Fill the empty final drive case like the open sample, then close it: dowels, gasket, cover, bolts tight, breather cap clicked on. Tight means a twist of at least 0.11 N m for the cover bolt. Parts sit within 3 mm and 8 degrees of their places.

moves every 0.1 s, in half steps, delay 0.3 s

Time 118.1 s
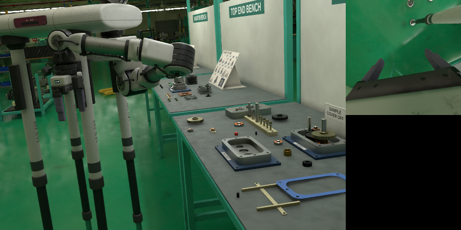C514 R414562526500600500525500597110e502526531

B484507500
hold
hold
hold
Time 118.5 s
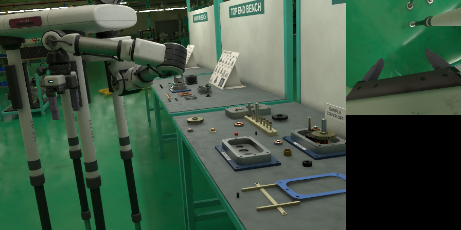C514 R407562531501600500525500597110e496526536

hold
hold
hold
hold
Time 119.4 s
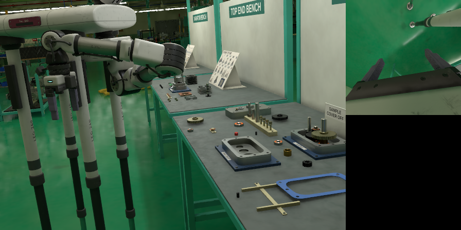C514 R407562531500600500525500597110e495526537

B485507500
hold
hold
hold
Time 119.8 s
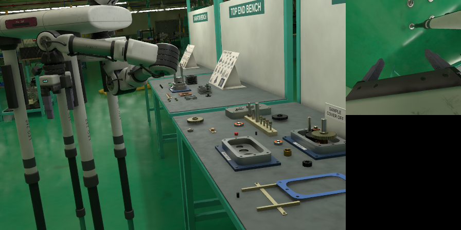C514 R400562537501600500525500597110e488526542

hold
hold
hold
hold
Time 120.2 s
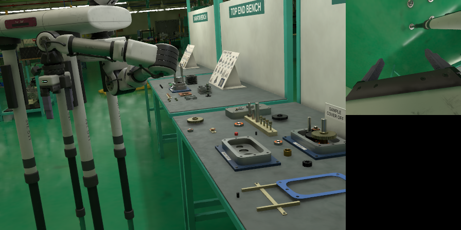C514 R401562536500600500525500597110e489526542

hold
B502499500
B510496500
B520492500
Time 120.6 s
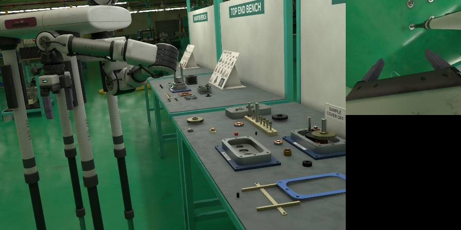C514 R401562536500600500525500597110e489526542

B523491500
B516493500
hold
hold
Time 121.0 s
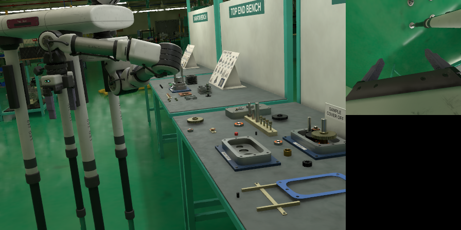C514 R406562533500600500525500597110e492526539

hold
hold
hold
hold
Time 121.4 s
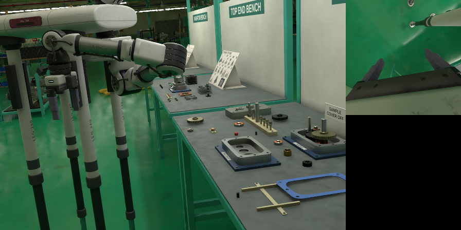C514 R408562531500600500525500597110e496526536

hold
hold
B501499500
B508496500
B518493500
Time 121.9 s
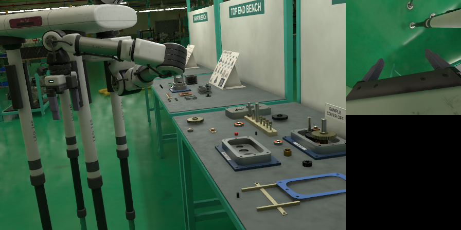C514 R408562531500600500525500597110e496526537

B522491500
B515494500
hold
hold
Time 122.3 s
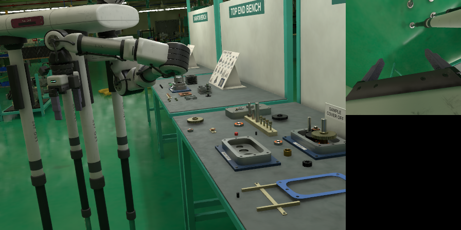C514 R414562527500600500525500597110e501526532

hold
hold
hold
hold
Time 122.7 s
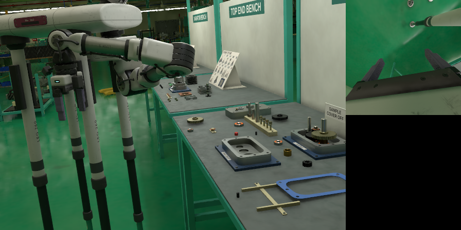C514 R414562527500600500525500597110e502526532

hold
hold
B498501500
B490503500
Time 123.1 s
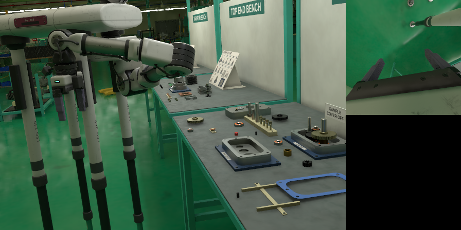C514 R414562526500600500525500597110e502526532

B481506500
B478507500
B486505500
hold
hold
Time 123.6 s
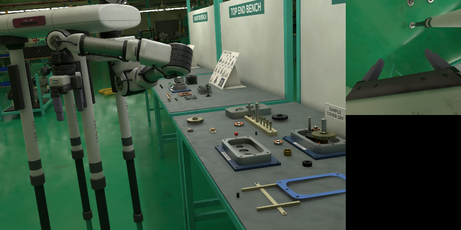C514 R410562529500600500525500597110e496526535

hold
hold
hold
hold
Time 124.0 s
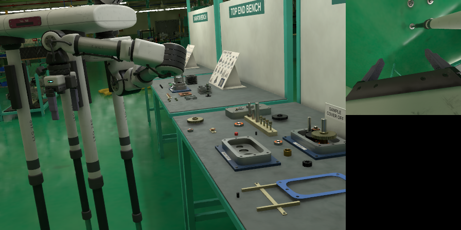C514 R408562531500600500525500597110e495526536

hold
hold
B503500500
B513499500
